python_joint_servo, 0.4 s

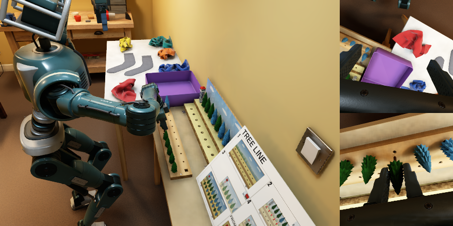R joints 100 54 -113 123 -112 72 -94, 436 -221 53, 31 -6 -95, 21 98 1, 23. L joints 155 31 -99 98 149 -106 72, 269 103 446, 0 0 -100, 0 100 0, 110. Torso joints 330. Base. Camera 86 -974 758, 35 71 -61, 90 -42 3
right.servo_j([1.747, 0.942, -1.977, 2.143, -1.956, 1.249, -1.645])
right.gripper.move(0.023)
left.servo_j([2.697, 0.538, -1.725, 1.719, 2.601, -1.844, 1.258])
left.gripper.move(0.110)
torso.move(0.330)
base.move(0.000, 0.000, 0.000)

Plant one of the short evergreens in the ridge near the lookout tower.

right.servo_j([1.766, 0.813, -1.907, 1.909, -1.823, 1.254, -1.801])
right.gripper.move(0.021)
